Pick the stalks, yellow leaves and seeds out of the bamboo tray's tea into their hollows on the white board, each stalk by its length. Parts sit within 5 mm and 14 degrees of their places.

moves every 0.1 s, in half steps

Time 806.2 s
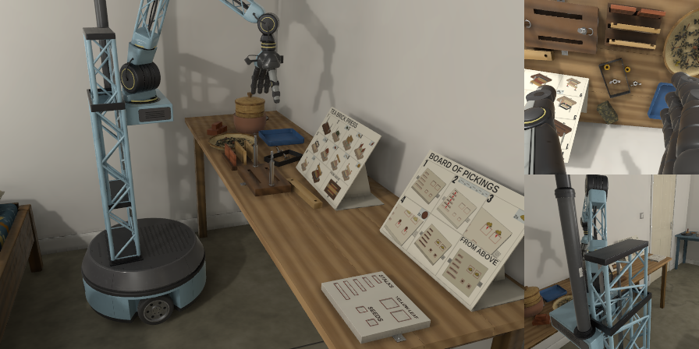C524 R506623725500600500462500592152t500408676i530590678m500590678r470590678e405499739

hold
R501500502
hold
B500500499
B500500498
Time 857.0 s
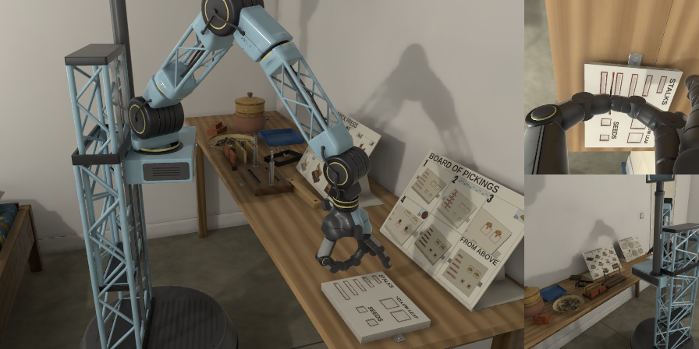C524 R554682491506600504593493537000t500489658i530605671m500505660r470605671e485532537

R505518467499502498500
R505512486
hold
R501500502
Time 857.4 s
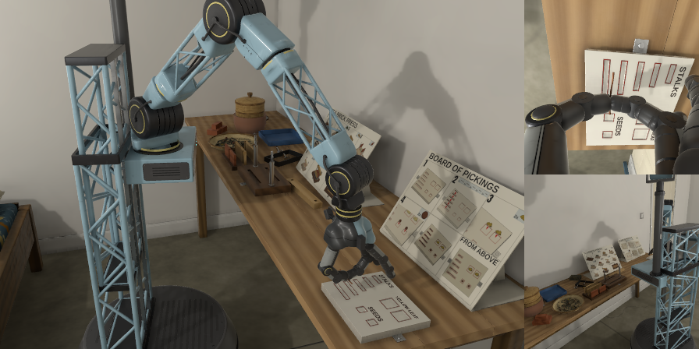C524 R555685486507600504593492536000t500489658i530605671m500505660r470605671e486535534

hold
hold
hold
hold
hold
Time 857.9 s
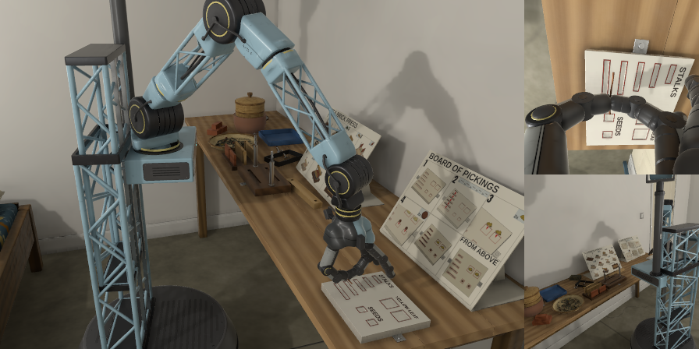C524 R555685486507600503593492536000t500489658i530605671m500505660r470605671e485535534

hold
hold
hold
hold
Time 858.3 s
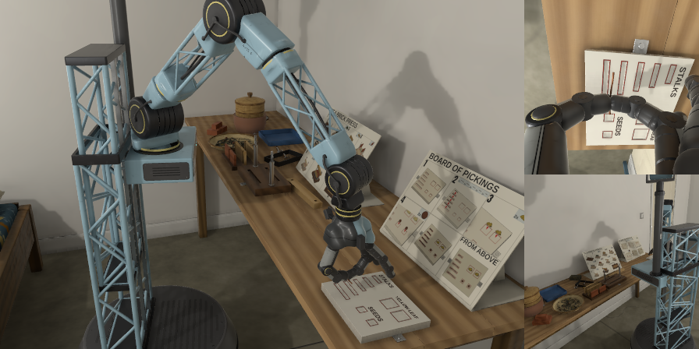C524 R555685486507600503593492536000t500489658i530605671m500505660r470605671e485535534

hold
R496520499
R490542501
R490548501
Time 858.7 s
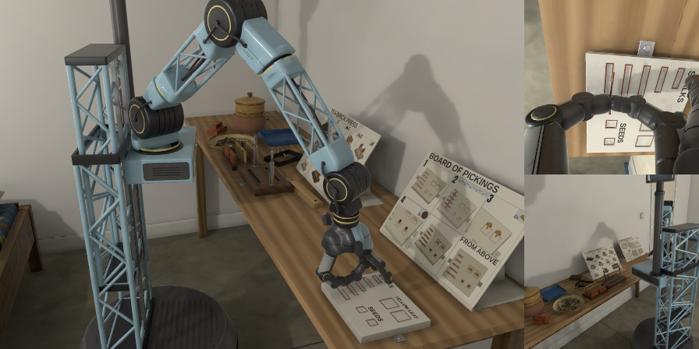C524 R554691486507600504593493536000t500489658i530605671m500505660r470605671e486537533

R496536499
R498522501
R498516501
hold
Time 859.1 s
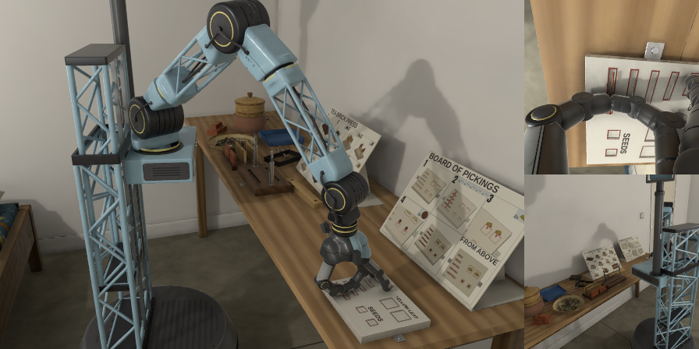C524 R554695486507600504593492536000t500489658i530605671m500505660r470606671e488540531

hold
hold
hold
hold
hold
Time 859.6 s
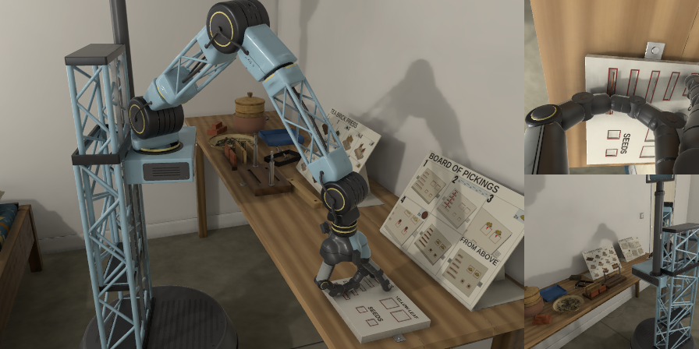C524 R554695486507600503593492536000t500489658i530605671m500505660r470606671e488540531

hold
hold
hold
hold
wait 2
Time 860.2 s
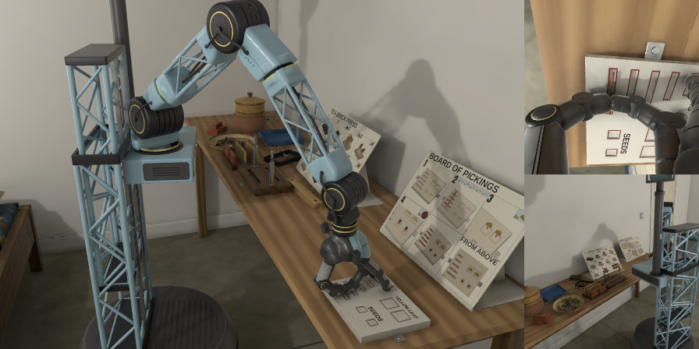C524 R554695486507600503593492536000t500489658i530605671m500505660r470606671e488540531

hold
Rt500501499m500498498
Rt500501500m500499500
Rt500499500m500501500
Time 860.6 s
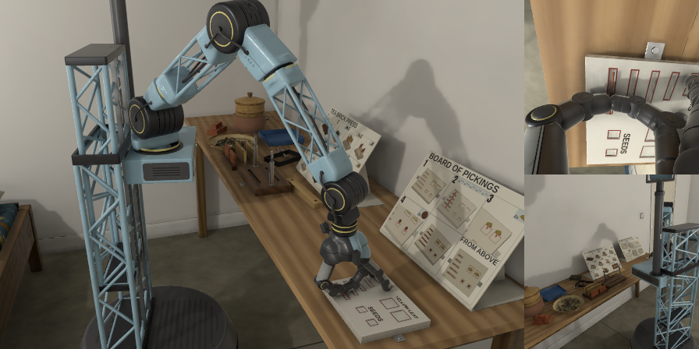C524 R554695486507600503593492536000t500489658i530605671m500505660r470606671e488540531

hold
Rt500498500m500502500
Rt500498500m500502500
Rt500495500m500504500
